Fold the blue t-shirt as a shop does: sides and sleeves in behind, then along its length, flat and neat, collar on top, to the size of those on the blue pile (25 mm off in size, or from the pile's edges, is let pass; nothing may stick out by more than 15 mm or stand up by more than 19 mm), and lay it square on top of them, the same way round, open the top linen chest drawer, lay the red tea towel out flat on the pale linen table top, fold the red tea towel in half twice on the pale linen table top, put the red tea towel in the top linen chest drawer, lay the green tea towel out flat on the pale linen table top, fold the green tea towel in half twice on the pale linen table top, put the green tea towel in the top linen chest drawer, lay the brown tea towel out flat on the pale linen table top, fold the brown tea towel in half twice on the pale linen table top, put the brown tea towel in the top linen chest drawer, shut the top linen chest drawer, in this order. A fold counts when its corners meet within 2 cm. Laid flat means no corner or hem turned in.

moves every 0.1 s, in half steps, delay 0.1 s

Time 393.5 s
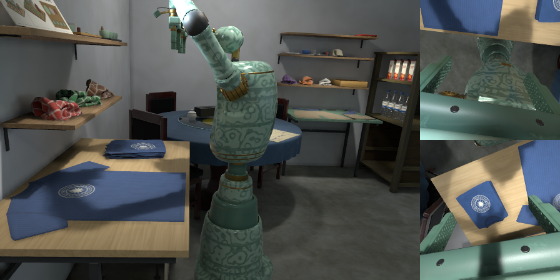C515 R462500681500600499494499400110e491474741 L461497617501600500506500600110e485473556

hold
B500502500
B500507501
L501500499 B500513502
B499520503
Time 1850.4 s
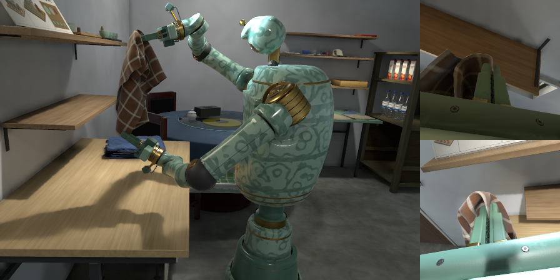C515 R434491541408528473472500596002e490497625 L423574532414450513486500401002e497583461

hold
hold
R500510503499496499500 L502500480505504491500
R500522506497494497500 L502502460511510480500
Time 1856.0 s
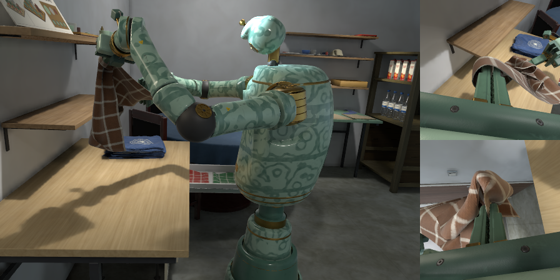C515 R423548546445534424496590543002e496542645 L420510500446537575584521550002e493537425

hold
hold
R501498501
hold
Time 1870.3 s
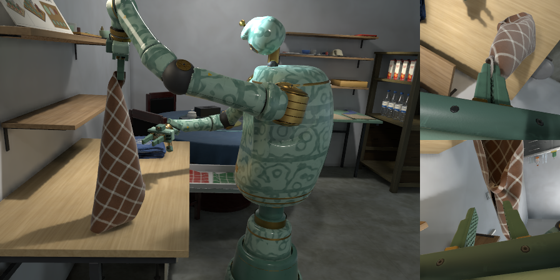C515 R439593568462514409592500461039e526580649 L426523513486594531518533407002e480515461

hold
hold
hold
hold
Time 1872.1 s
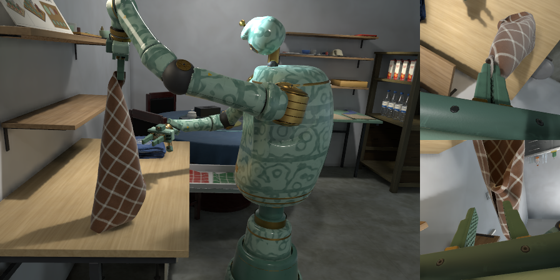C515 R439593568462514409592500461039e526580649 L426523513486594531518533407002e480515461

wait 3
R507504487499508501500
R513508474499516501500
R518510467499518501500
R516508468499518501497
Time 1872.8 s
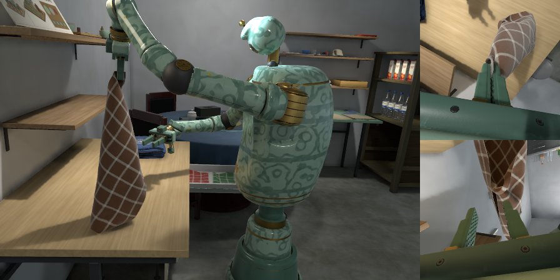C515 R441595565455513412589500455039e529581649 L426523513487594531518533407002e480515461

R515510470497520503500
R515508470497520503500
R516510468497518500500
R516508468497518500500
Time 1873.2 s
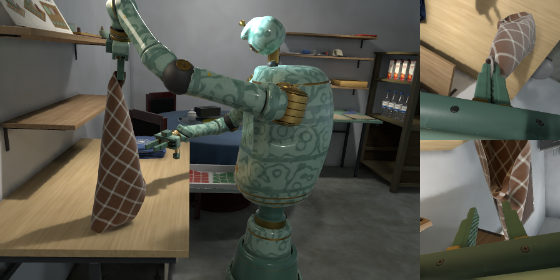C515 R444597558443511419582501443036e530582649 L426523513486594531518533407002e480515461

R516508468497518503500e469468509
R516508471497520503496e468476502
R516508471497520500500
R516512471499520499500
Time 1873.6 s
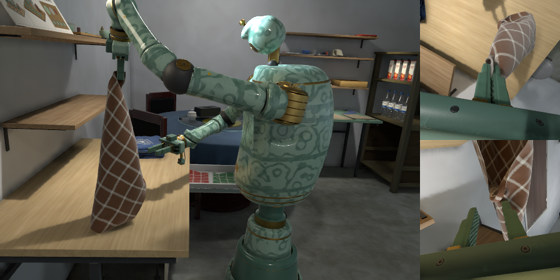C515 R447599552432509427573501432032e524578649 L426523513486594531518533407002e480515461

R513510471499518501500
R516510471499518501500
R516510471499520501500
R515510473499518499497
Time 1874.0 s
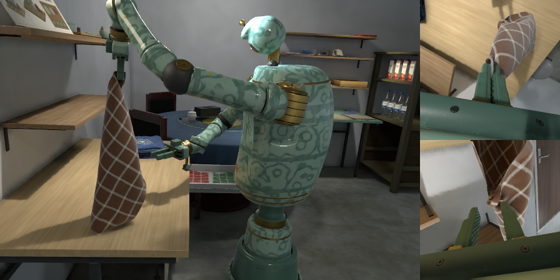C515 R450601545423508437563500423032e522583643 L426523513486594531518533407002e480515461

R511506483500512500500
R506502494500504500500
hold
hold
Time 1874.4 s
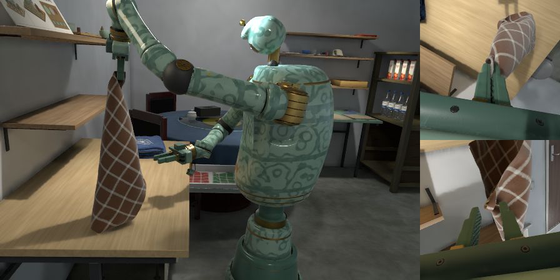C515 R452602542419507442558500418029e523586640 L426523513486594531518533407002e480515461

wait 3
R501498499
hold
hold
R500498500
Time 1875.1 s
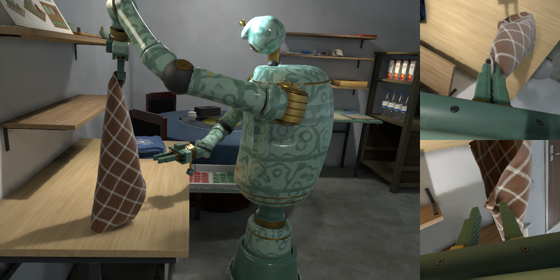C515 R452602542419507442558500418029e523586640 L426523513486594531518533407002e480515461

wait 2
R496500507493490496500
R491500516487480493500
R488498519484474491500
R488498516484472491500
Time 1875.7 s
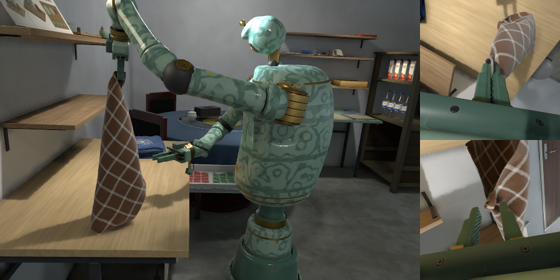C515 R450602544424506435565493424029e523583644 L426523513486594531518533407002e480515461

R490498513487476490500e533516501
R490500504491480492500e554550472
R489502509491482492500e578578439
R489508517491482489500e562568435
